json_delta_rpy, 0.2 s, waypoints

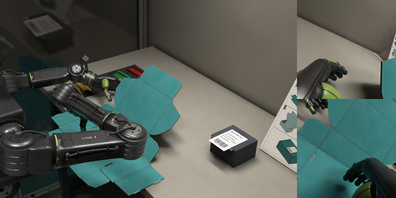R 382 4 52, -1 0 -100, 100 -6 -1, 54, tips 15 12 124, 20 77 126, 4 83 126, -12 81 122, -28 83 109. L 607 193 49, -1 -94 -34, -100 1 0, 87, tips 14 5 124, 21 -97 125, 4 -98 125, -12 -99 122, -28 -99 105. Base. Camera -212 -1171 960, 50 71 -50, 82 -57 1

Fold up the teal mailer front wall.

{"right": {"position": {"x": -0.1, "y": 0.6, "z": 24.5}, "rotation": {"roll": 0.0, "pitch": 0.2, "yaw": 0.0}, "grip": 0.55, "thumb": {"thumb_x": 0.0, "thumb_y": 0.9, "thumb_z": 0.0}, "index": {"index_x": 0.7, "index_y": 2.9, "index_z": 0.0}, "middle": {"middle_x": 0.0, "middle_y": -2.6, "middle_z": -0.9}, "ring": {"ring_x": 0.0, "ring_y": -0.4, "ring_z": -0.1}, "little": {"little_x": 0.0, "little_y": 0.3, "little_z": -0.1}}, "left": {"position": {"x": -0.3, "y": 29.9, "z": 28.0}, "rotation": {"roll": 0.1, "pitch": 0.0, "yaw": 0.0}, "grip": 0.69, "thumb": {"thumb_x": 0.5, "thumb_y": -11.8, "thumb_z": -0.2}, "index": {"index_x": 0.0, "index_y": 12.1, "index_z": -0.1}, "middle": {"middle_x": 0.0, "middle_y": 11.4, "middle_z": 0.0}, "ring": {"ring_x": 0.0, "ring_y": 10.8, "ring_z": -0.1}, "little": {"little_x": 0.7, "little_y": 8.3, "little_z": 2.7}}, "base": {"forward": 0.0, "left": 0.1, "turn_left": 0.0}}
